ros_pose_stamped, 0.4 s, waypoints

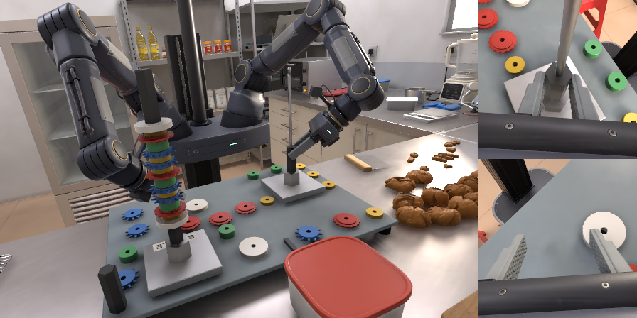R 407 -210 878, -50 50 -71, 71 71 0, 72. L 473 122 940, -38 -66 -65, -87 50 0, 27. Base. Camera 1092 -259 1213, -88 32 -36, 37 92 -8
right_pose: {position: {x: 0.4073, y: -0.2102, z: 0.8784}, orientation: {x: -0.352, y: -0.854, z: -0.148, w: 0.352}}
right_gripper: {position: 0.0720}
left_pose: {position: {x: 0.4725, y: 0.1215, z: 0.9400}, orientation: {x: 0.454, y: -0.785, z: 0.209, w: 0.365}}
left_gripper: {position: 0.0267}
base: {forward: 0.0000, left: 0.0000, turn_left: 0.000}

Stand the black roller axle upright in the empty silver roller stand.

right_pose: {position: {x: 0.4201, y: -0.1701, z: 0.9060}, orientation: {x: -0.428, y: -0.818, z: -0.177, w: 0.340}}
left_pose: {position: {x: 0.4724, y: 0.1219, z: 0.9402}, orientation: {x: 0.454, y: -0.785, z: 0.209, w: 0.366}}
left_gripper: {position: 0.0178}
base: {forward: 0.0000, left: 0.0001, turn_left: 0.000}
